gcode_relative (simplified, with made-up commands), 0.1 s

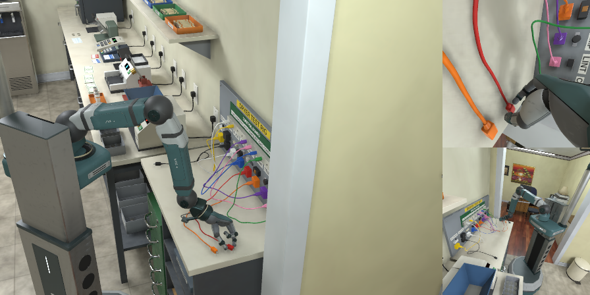R 218 -557 835, -38 -62 -68, 91 -40 -13, 13, tips 15 27 124, 15 66 125, 6 43 74. Base. Camera -946 -1194 2007, 75 44 -50, 50 -86 0

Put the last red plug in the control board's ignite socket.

G91 G1 X0.0 Y0.0 Z0.0 A0.0 B0.0 C0.0 S13.2
